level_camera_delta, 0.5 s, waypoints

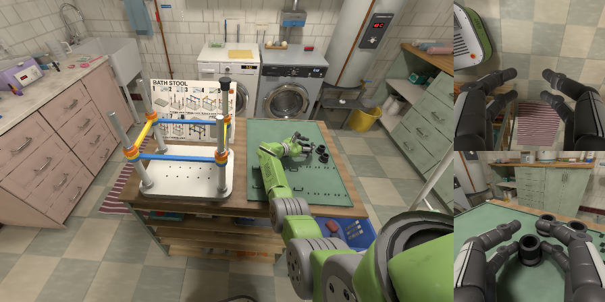R 389 621 642, 88 24 42, 43 0 -90, 19, tips 18 -19 145, 18 16 145, -18 23 146, -18 -22 147. L -598 650 -91, 0 100 0, -100 0 2, 34, tips 18 25 146, 18 -25 146, -18 -25 147, -18 25 147. Base. Head -13 46. Camera 670, 0 72 70, 100 0 0

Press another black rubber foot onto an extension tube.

R500450500500500500507t500497501i500505501m500496501r500501500 L499500499500500500501t500500500i500500500m500500500r500500500 B500500500
